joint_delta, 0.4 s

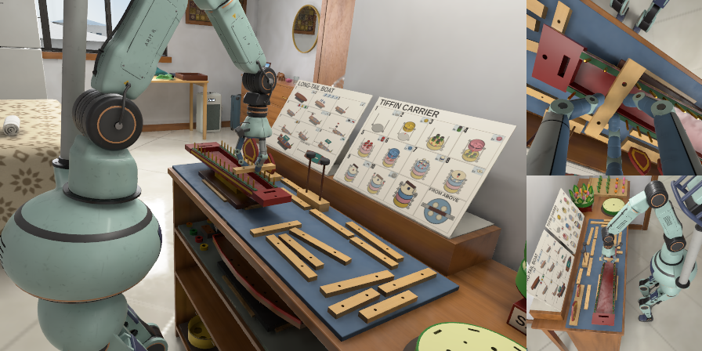R joints -9 16 120 -4 39 -77, 389 60 144, -2 -3 -100, 0 100 -3, 29, tips 0 -24 146, 19 11 146, -19 11 145. Torso joints 289. Base. Camera -144 -860 501, 49 80 -34, 86 -50 7

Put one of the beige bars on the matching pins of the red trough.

R499517502493484507485t500510496i498493498m501494498
